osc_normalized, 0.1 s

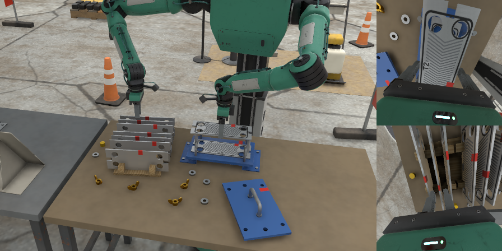R 333 -432 997, 0 1 -100, 96 28 1, 22. L 325 -36 1001, -1 -2 -100, -98 -19 1, 99. Base. Camera 1679 280 1879, -80 -28 -53, -33 94 1

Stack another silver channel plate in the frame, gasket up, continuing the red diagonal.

[0.000, 0.000, 0.000, 0.000, 0.000, 0.000, 0.59, -0.001, 0.003, -0.002, 0.006, -0.003, -0.004, -0.63, 0.000, 0.000, 0.000]
